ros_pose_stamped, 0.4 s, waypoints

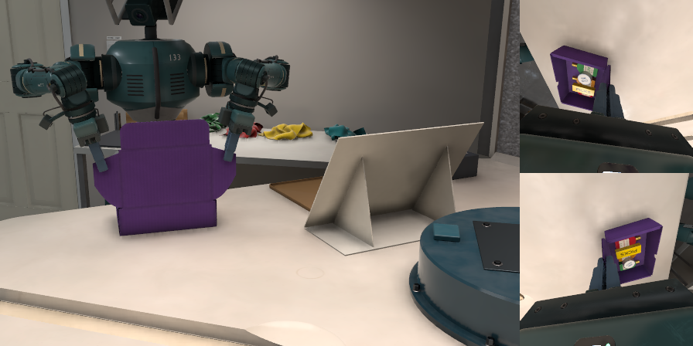R 598 -181 188, -9 27 -96, -100 1 9, 3. L 597 121 190, -8 -27 -96, 100 1 -9, 3. Base. Camera 2005 -180 542, -93 25 -27, 26 96 -1
right_pose: {position: {x: 0.5981, y: -0.1806, z: 0.1879}, orientation: {x: -0.691, y: 0.708, z: 0.129, w: 0.064}}
right_gripper: {position: 0.0028}
left_pose: {position: {x: 0.5974, y: 0.1211, z: 0.1903}, orientation: {x: 0.693, y: 0.707, z: -0.125, w: 0.066}}
left_gripper: {position: 0.0027}
base: {forward: 0.0000, left: 0.0000, turn_left: 0.000}

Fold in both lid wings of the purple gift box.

right_pose: {position: {x: 0.5877, y: -0.1797, z: 0.1892}, orientation: {x: -0.595, y: 0.792, z: 0.111, w: 0.083}}
right_gripper: {position: 0.0001}
left_pose: {position: {x: 0.5856, y: 0.1194, z: 0.1907}, orientation: {x: 0.597, y: 0.791, z: -0.106, w: 0.079}}
left_gripper: {position: 0.0000}
